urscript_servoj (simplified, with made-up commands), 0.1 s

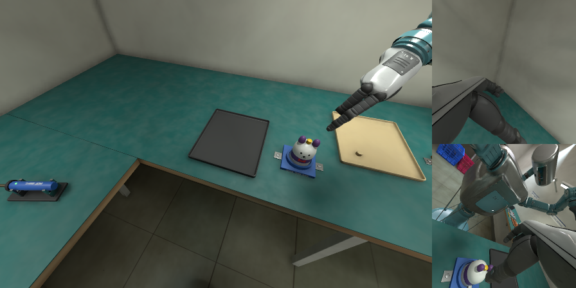R joints 111 48 -81 75 141 -101 -97, 516 -226 169, 1 28 -96, -66 72 20, 47, tips 15 4 126, 15 90 125, 6 44 75. L joints 153 42 -84 117 74 -98 144, 531 153 432, 69 -45 -56, -57 -82 -4, 96, tips 15 12 123, 21 -106 124, 4 -106 125. Torso joints 158. Base. Camera 215 8 407, 66 7 -75, 10 -99 0
right: servoj([1.9296, 0.8356, -1.4129, 1.3114, 2.4532, -1.7570, -1.6896])
right: rq_move(129)
right: set_thumb([0.015, 0.004, 0.126])
right: set_index([0.015, 0.090, 0.125])
right: set_middle([0.006, 0.044, 0.075])
left: servoj([2.6709, 0.7299, -1.4683, 2.0355, 1.2904, -1.7091, 2.5050])
left: rq_move(0)
left: set_thumb([0.015, 0.012, 0.123])
left: set_index([0.021, -0.106, 0.124])
left: set_middle([0.004, -0.106, 0.125])
set_torso([0.158])
set_base([0.000, 0.000, 0.0000])

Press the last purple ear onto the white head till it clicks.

right: servoj([1.9717, 0.9505, -1.3866, 1.4022, 2.4971, -1.8148, -1.6450])
right: rq_move(139)
right: set_thumb([0.015, 0.005, 0.124])
right: set_index([0.015, 0.083, 0.125])
left: servoj([2.6690, 0.7300, -1.4696, 2.0368, 1.2891, -1.7084, 2.5064])
